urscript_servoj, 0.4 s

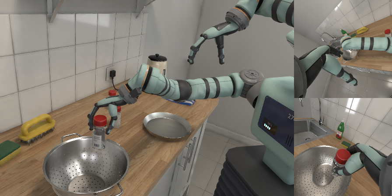R joints 81 24 -35 67 61 -100 113, 692 -60 203, 24 39 -89, 85 -53 0, 36, tips 13 14 104, 18 63 106, 4 63 105. L joints 146 39 -83 86 141 -110 114, 403 -49 428, 0 0 -100, -100 0 0, 81, tips 13 10 103, 18 -89 104, 3 -89 105. Torso joints 268. Camera 750 523 583, -28 -86 -42, -96 25 13
servoj([1.4094, 0.4158, -0.6046, 1.1652, 1.0682, -1.7451, 1.9696]) # right
rq_move(140) # right
set_thumb([0.013, 0.014, 0.104]) # right
set_index([0.018, 0.063, 0.106]) # right
set_middle([0.004, 0.063, 0.105]) # right
servoj([2.5408, 0.6758, -1.4452, 1.4966, 2.4583, -1.9268, 1.9920]) # left
rq_move(0) # left
set_thumb([0.013, 0.010, 0.103]) # left
set_index([0.018, -0.089, 0.104]) # left
set_middle([0.003, -0.089, 0.105]) # left
set_torso([0.268])

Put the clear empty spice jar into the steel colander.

servoj([1.3874, 0.2997, -0.6786, 0.9620, 0.9276, -1.4458, 1.8167]) # right
rq_move(187) # right
set_thumb([0.015, 0.031, 0.100]) # right
set_index([0.017, 0.051, 0.103]) # right
set_middle([0.003, 0.058, 0.104]) # right
